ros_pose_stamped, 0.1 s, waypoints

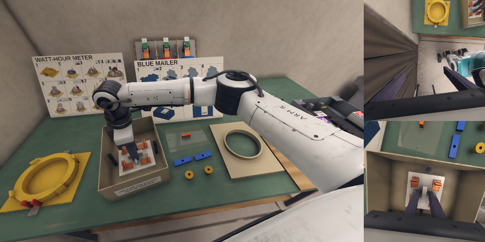R 477 43 45, 0 0 -100, -100 0 0, 31. L 139 506 412, 0 0 -100, 0 -100 0, 128. Base. Head -20 44. Camera 147 -28 492, 68 -25 -69, -34 -94 0
right_pose: {position: {x: 0.4775, y: 0.0427, z: 0.0452}, orientation: {x: 0.709, y: -0.706, z: -0.002, w: 0.000}}
right_gripper: {position: 0.0306}
left_pose: {position: {x: 0.1386, y: 0.5065, z: 0.4123}, orientation: {x: -1.000, y: 0.000, z: 0.000, w: 0.000}}
left_gripper: {position: 0.1280}
base: {forward: 0.0000, left: 0.0000, turn_left: 0.000}
head: {pan: -0.350, tilt: 0.768}

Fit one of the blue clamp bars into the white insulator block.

right_pose: {position: {x: 0.4728, y: 0.0270, z: 0.1162}, orientation: {x: 0.709, y: -0.706, z: 0.001, w: -0.002}}
left_pose: {position: {x: 0.1393, y: 0.5060, z: 0.4122}, orientation: {x: -1.000, y: 0.000, z: 0.000, w: 0.000}}
base: {forward: 0.0000, left: 0.0000, turn_left: -0.001}
head: {pan: -0.345, tilt: 0.767}
